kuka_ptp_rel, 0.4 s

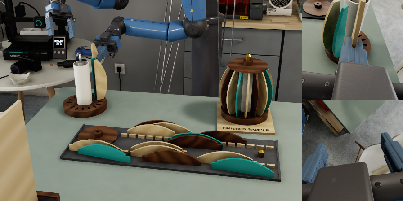R joints -15 23 94 31 -104 -95, 549 23 1071, 3 53 -85, 85 43 31, 94. L joints -35 -12 106 -71 -85 84, 450 215 1016, 62 72 -33, 76 -65 0, 5. Torso joints 802. Base. Camera 755 1780 1593, -28 -85 -43, -94 33 -2

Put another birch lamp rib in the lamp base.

R: PTP_REL {A1 0.15, A2 0.01, A3 -0.07, A4 0.10, A5 -0.01, A6 -0.12}
L: PTP_REL {A1 5.94, A2 1.21, A3 -2.69, A4 0.16, A5 5.91, A6 -0.58}
L: GRIP(0.0)
